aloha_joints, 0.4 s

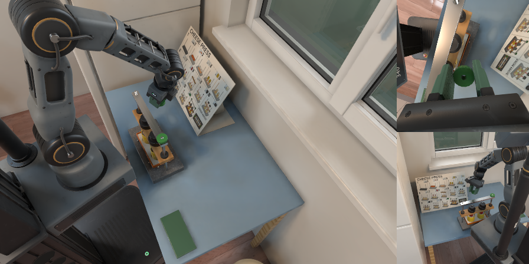R joints 7 9 127 23 53 -128, 386 21 283, -8 32 -94, 96 28 1, 34. Torso joints 572. Base. Camera 44 -526 965, 42 41 -81, 74 -68 3
[0.117, 0.163, 2.220, 0.401, 0.928, -2.241, 0.36, 0.572, 0.000, 0.000, 0.000]

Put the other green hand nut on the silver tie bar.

[-0.159, 0.064, 2.280, 0.458, 0.892, -2.002, 0.00, 0.572, 0.000, 0.000, 0.000]
